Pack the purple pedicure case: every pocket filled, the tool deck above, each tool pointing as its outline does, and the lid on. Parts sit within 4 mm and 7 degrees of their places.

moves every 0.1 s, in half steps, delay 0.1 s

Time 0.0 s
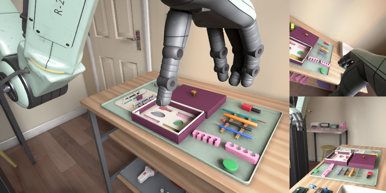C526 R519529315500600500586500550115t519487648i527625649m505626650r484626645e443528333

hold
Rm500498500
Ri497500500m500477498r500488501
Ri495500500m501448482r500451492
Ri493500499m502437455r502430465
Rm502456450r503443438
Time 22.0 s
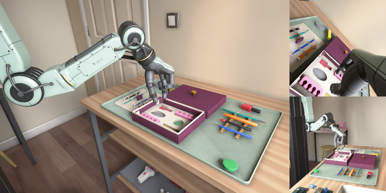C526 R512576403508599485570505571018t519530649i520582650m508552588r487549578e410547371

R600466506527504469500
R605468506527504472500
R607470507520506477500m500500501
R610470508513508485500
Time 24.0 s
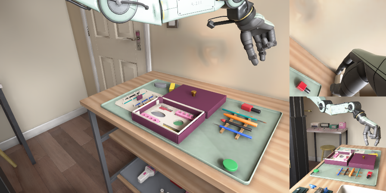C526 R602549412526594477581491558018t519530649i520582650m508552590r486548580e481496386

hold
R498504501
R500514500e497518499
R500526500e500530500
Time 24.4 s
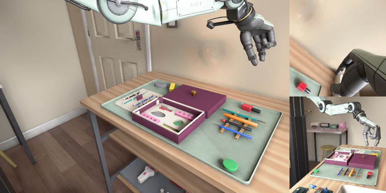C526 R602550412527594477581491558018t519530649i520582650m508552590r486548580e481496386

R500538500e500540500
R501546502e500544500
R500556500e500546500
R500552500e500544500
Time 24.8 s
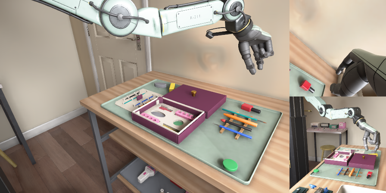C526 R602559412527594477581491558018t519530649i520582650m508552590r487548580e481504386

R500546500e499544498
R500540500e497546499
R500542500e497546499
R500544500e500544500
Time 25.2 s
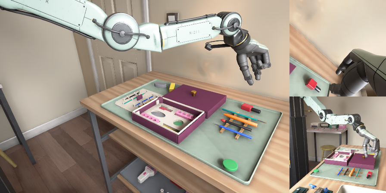C526 R602569412527594477581491558018t519530649i520582650m508552590r486548580e481514386

R500544500e500544500
R500544500e500544500
R500542500e497544499
R500540500e497544499
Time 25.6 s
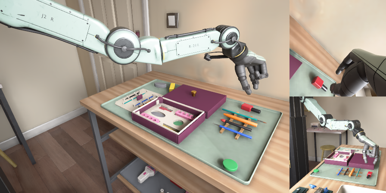C526 R602580412527594477581491558018t519530649i520582650m508552590r486548580e481524386

R500534500e498544501
R500524500e498538501
R500510500e500516500
hold
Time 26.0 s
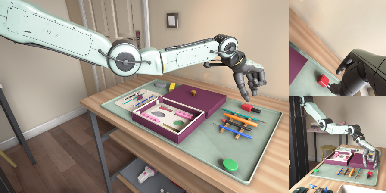C526 R602587412527594477581491558018t519530649i520582650m508552590r486548580e481534386

hold
hold
hold
R498512501t500498500i499502500
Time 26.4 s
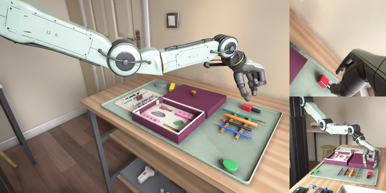C526 R602586412527594477581491558018t519530649i520582650m508552590r486548580e481534386

R498522501502500499500t500497500i499503500
R498536501
R500544500
R500542500500498500500
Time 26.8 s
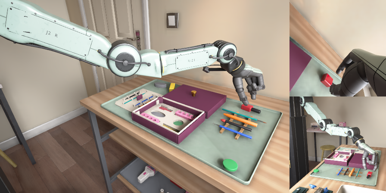C526 R602591412527594478581491558022t519527649i520585651m508552590r486548580e481534386

R500532500
R500520500
R500512500
R500506500
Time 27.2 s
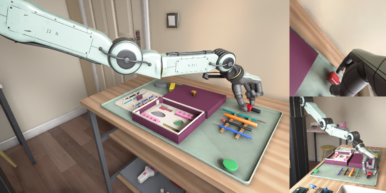C526 R602599412527594478580491559022t519527649i519585651m508552590r486548580e482532386

hold
hold
Rt500505500i501494500
Rt500506500i501493500
Rt500506500i501492500
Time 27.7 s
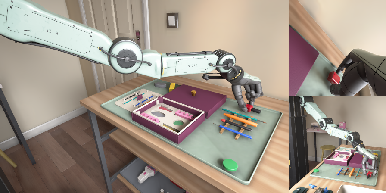C526 R602599412527594478580491559019t519529649i520582651m508552590r486548580e482532386

Rt500505500i501493500
Rt500504500i501493500
Rt501504499i501494498m500500499
Rt501509497i501490496m500500496r500500497
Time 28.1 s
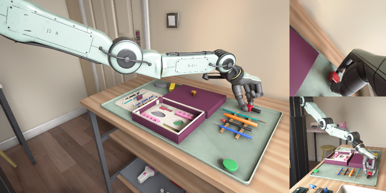C526 R602599412527594478580491559012t519533649i521576651m508552590r486548580e482532386

Rt502514496i502487495r500500496
Rm500500496
Ri502488497m500500496r500500497
Rt501513497m500500496r500500497
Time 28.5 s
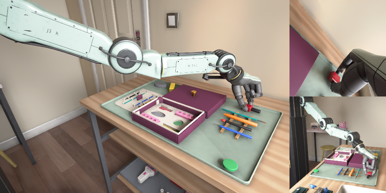C526 R602599412527594478580491559011t520533648i521575650m508553585r487548576e482532386

Rm500500496r500500497
Rm500500496r500501497
R498492501m500500496r500501497
R498476501
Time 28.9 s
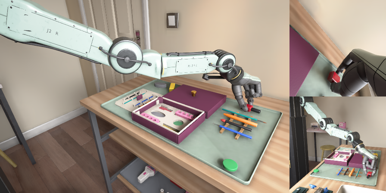C526 R602599412527594478580491559011t519533648i521575650m508553580r486549572e482532386

R497456499501500497500m500501497r500501497
R496438500503500496500
R487438500505498497500
R473454499510496498500r500502499
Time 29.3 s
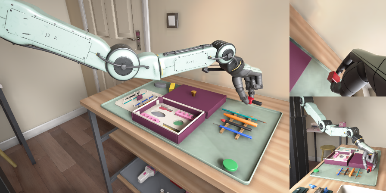C526 R601588413529593480580488559012t519533648i521575650m508554576r486550568e479537385

R461470501512496497500
R458474500511498495500
R454474502511496495500
R442480503514494496500
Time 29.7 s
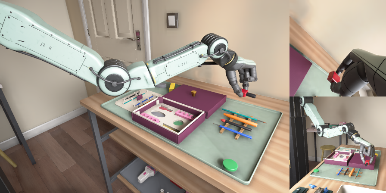C526 R593581413533594488578480559012t519533648i521575650m508554576r486552568e472548383

R431488504516494497500
R422492504519494498500
R408494506519492498500
R393498509518492500500
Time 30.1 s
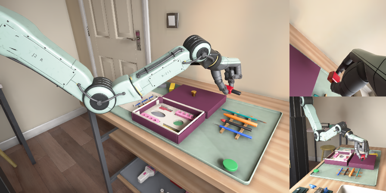C526 R577577414537593502574470560012t519533648i521575650m508554576r486552568e459561379

R385500510511492504500
R382502512
R382504516495494503500
R380504517487496500500
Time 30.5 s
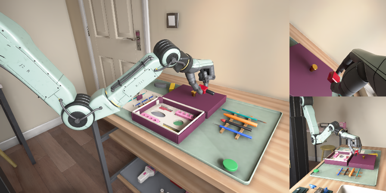C526 R555577417536593509572466561012t519533648i521575650m508554576r486552568e440574376

R379504520480498496500
R377508521477498493500
R389518517478500491500
R405526514480500490500
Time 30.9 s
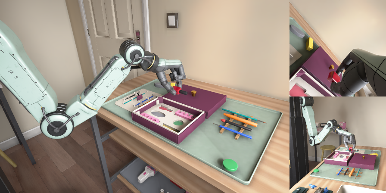C526 R525578420541591496569472567012t519533648i521575650m508554576r486552568e420582376

R433536512485500492500
R461544507490500494500
R484540503
R496530500
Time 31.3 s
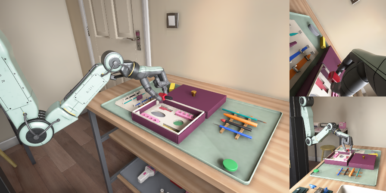C526 R512586422547587487567474570012t519533648i521575650m508554576r486552568e402585372

R500518500
Rt502513497
hold
hold
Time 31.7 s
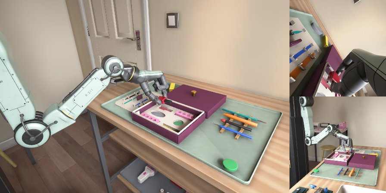C526 R512589422547587487567474570012t520533649i521575650m508554576r486552568e400585371

R500510500499502498500
R501520502499504498500
R501524502
R502524499
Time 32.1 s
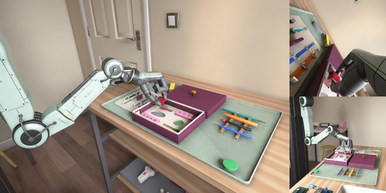C526 R512592422547587486568474569012t520533649i521575650m508554576r486552568e399585370

R502518499
R500508500
hold
hold
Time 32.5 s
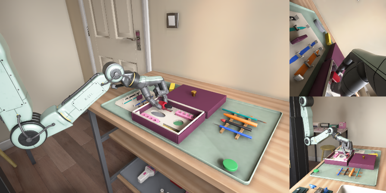C526 R512595422547587486568474569012t520533649i521575650m508554576r486552568e397585370

R500500500t501507499i501494499
Rt500501500i500499500
Rt500499500i500500499
Ri500500499
Rt500499500i500501500
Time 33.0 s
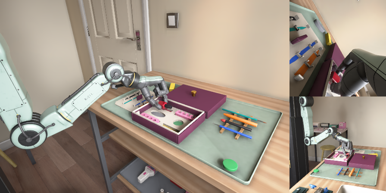C526 R512595422547587486568474569014t520532649i521577650m508554576r486552568e397585370

Ri500501500
Rt500497500i499503500
hold
Rt500499500i499504500m500499505r500498504
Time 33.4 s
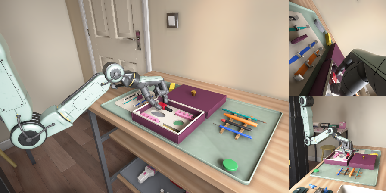C526 R512595422547587486568474569017t520530649i521579650m508554576r486552568e397585370

Rt500501500m500500507r500497507
Rm500499507r500498506
Rm500500503
hold
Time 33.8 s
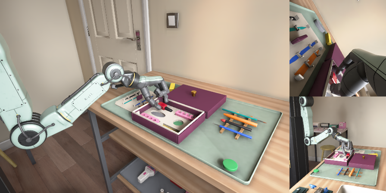C526 R512595422547587486568474569018t520530649i520580650m508553583r487549574e397585369

Ri500503501
Rm500500501
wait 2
R503492501498500501500t500504500i500496500m499500506r500499505
R504482498497500504500t500508500i501493500
R507486497494500507500t500510500
